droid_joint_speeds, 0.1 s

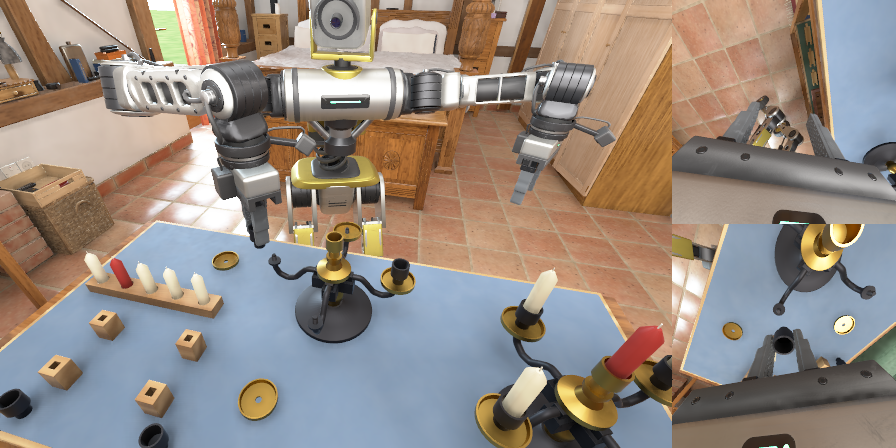R joints 107 39 -94 88 103 -97 -67, 484 -192 188, 0 -1 -100, 89 45 0, 26. L joints 113 75 -98 114 -79 100 -100, 370 340 166, 0 0 -100, 66 -75 0, 67. Torso joints 350. Base. Camera 889 -120 488, -80 10 -59, 12 99 1

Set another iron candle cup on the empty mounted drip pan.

[-0.01, -0.26, 0.08, 0.22, 0.06, 0.05, -1.46, 0.85, 0.02, 0.00, 0.01, -0.01, 0.01, 0.02, 0.00, 0.39, -0.009, 0.000, 0.000, 0.00]
